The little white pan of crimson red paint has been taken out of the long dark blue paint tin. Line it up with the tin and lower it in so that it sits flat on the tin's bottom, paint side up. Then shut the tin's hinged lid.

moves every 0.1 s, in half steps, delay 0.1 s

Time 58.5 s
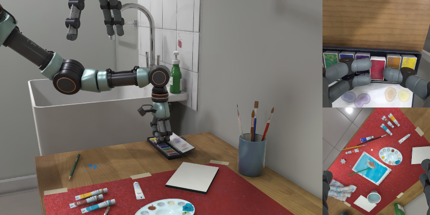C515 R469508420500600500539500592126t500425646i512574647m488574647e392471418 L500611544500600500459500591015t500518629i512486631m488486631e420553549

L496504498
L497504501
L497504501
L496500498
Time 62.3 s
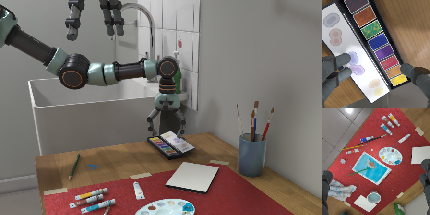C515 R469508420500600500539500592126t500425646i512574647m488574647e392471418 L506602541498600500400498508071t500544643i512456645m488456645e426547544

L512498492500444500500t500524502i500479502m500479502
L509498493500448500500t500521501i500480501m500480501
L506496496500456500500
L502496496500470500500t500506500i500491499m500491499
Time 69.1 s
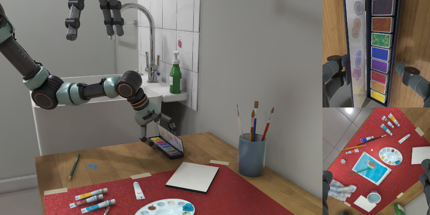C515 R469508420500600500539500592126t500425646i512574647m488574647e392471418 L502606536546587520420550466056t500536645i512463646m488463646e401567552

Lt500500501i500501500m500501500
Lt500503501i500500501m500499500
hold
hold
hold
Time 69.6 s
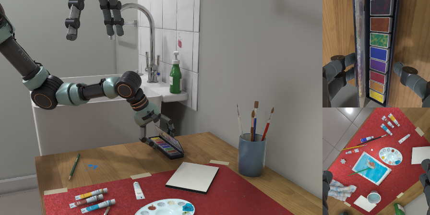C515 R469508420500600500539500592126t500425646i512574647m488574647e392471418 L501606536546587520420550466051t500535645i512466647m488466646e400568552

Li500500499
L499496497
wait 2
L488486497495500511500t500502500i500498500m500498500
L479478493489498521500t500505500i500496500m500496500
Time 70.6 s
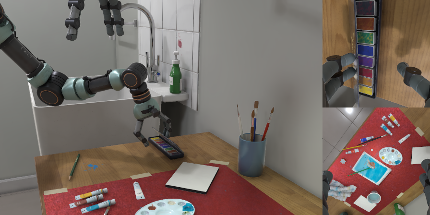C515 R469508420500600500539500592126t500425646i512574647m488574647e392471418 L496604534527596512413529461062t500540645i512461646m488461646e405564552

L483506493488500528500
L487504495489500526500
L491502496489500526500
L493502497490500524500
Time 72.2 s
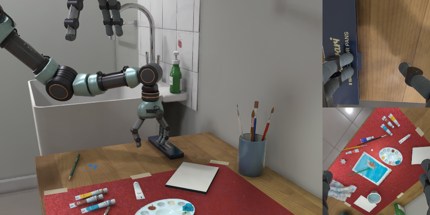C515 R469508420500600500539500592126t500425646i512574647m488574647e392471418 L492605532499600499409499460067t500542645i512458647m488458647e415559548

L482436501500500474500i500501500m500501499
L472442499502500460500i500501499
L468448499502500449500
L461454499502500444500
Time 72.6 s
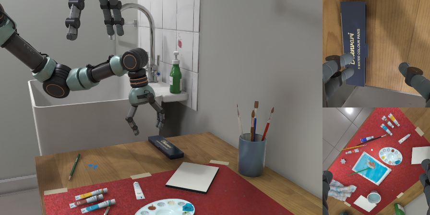C515 R469508420500600500539500592126t500425646i512574647m488574647e392471418 L488593532522597501411521460067t500542645i512459647m488459647e408559559

L457460499501500446500
L456468496504500445500
L457476495503500447500
L462484492502502455500
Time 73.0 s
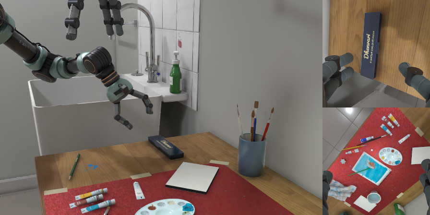C515 R469508420500600500539500592126t500425646i512574647m488574647e392471418 L481585532560580504427556461067t500542645i512459647m488459647e391550583

L470490494500502465500
L484494497500500480500
hold
hold
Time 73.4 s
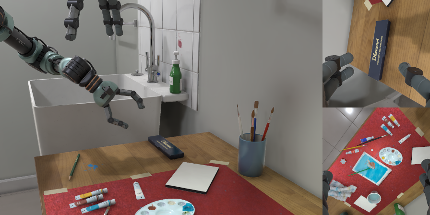C515 R469508420500600500539500592126t500425646i512574647m488574647e392471418 L476583531575566503440570461067t500542645i512459647m488458647e383542591

hold
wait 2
L496498500
hold
hold
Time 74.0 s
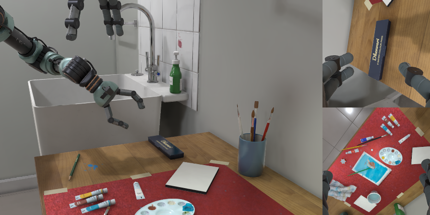C515 R469508420500600500539500592126t500425646i512574647m488574647e392471418 L476583531575566503440570461067t500542645i512459647m488458647e383543591

L497496501
hold
L496498500
hold
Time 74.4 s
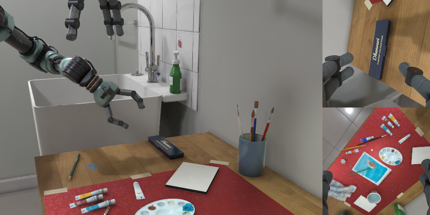C515 R469508420500600500539500592126t500425646i512574647m488574647e392471418 L476583531575566503440570461067t500542645i512459647m488458647e383542592

hold
hold
hold
hold
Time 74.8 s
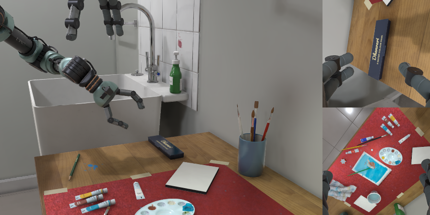C515 R469508420500600500539500592126t500425646i512574647m488574647e392471418 L476583531575566503440570461067t500542645i512459647m488458647e383542592

hold
hold
hold
hold
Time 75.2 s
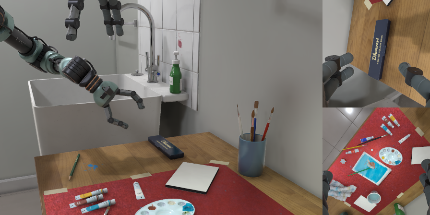C515 R469508420500600500539500592126t500425646i512574647m488574647e392471418 L476583531575566503440570461067t500542645i512459647m488458647e383542592

done
